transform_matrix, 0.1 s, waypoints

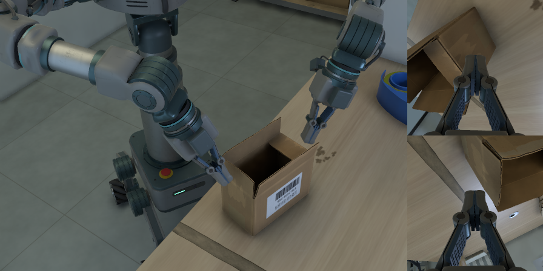R 641 -88 166, 24 38 -89, -18 92 35, 0. L 585 136 125, 3 -41 -91, 31 87 -39, 0. Camera 1141 -311 753, -70 27 -67, 41 91 -6
right matrix: -0.955 -0.179 0.235 0.641 -0.079 0.921 0.382 -0.088 -0.285 0.347 -0.894 0.166; gripper: 0.000
left matrix: -0.950 0.312 0.028 0.585 0.273 0.868 -0.414 0.136 -0.153 -0.386 -0.910 0.125; gripper: 0.000

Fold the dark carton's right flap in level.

right matrix: -0.952 -0.158 0.262 0.649 -0.050 0.925 0.376 -0.061 -0.302 0.345 -0.889 0.153; gripper: 0.001
left matrix: -0.938 0.345 0.043 0.592 0.296 0.857 -0.422 0.129 -0.183 -0.383 -0.905 0.107; gripper: 0.001
